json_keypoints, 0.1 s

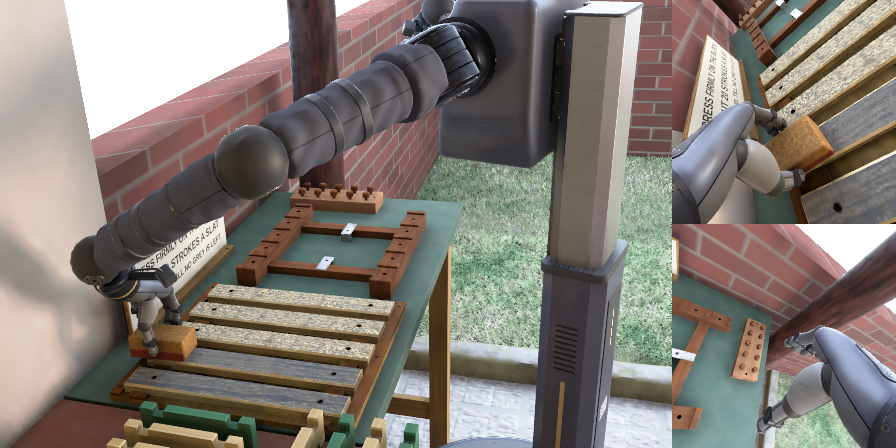R 407 -253 285, 0 0 -100, 100 0 0, 96, tips 15 -12 123, 21 106 124, 4 106 125, -13 107 122, -28 104 102. L 443 497 41, 0 -1 -100, -28 96 0, 48, tips 18 -14 124, 24 -77 125, 7 -76 125, -10 -43 56, -22 -42 51. Base. Camera -423 1211 691, 52 -76 -39, -83 -55 -5
{"right": {"points": [407.1, -253.1, 405.0, 349.3, -252.9, 284.9, 465.3, -253.1, 285.1], "thumb": [14.9, -12.0, 123.1], "index": [21.1, 105.7, 124.2], "middle": [3.9, 106.3, 125.3], "ring": [-12.5, 106.7, 121.6], "little": [-28.2, 104.4, 102.2]}, "left": {"points": [443.1, 497.4, 160.9, 433.3, 529.3, 40.8, 452.3, 464.3, 41.0], "thumb": [18.4, -14.0, 124.1], "index": [24.0, -77.1, 125.2], "middle": [7.1, -76.3, 124.7], "ring": [-9.9, -43.4, 55.7], "little": [-21.8, -42.0, 50.8]}, "base": [0.0, 0.0, 0.000]}

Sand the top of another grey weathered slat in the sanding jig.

{"right": {"points": [408.6, -251.5, 404.8, 350.5, -251.4, 284.8, 466.5, -251.5, 284.8]}, "left": {"points": [405.7, 486.2, 153.8, 398.6, 511.6, 33.8, 413.2, 461.2, 33.7], "thumb": [20.2, -59.0, 109.8], "index": [21.7, -55.1, 120.1], "middle": [5.9, -55.1, 117.8], "ring": [-10.0, -42.7, 55.9], "little": [-21.4, -41.6, 51.2]}, "base": [0.1, 0.1, 0.000]}
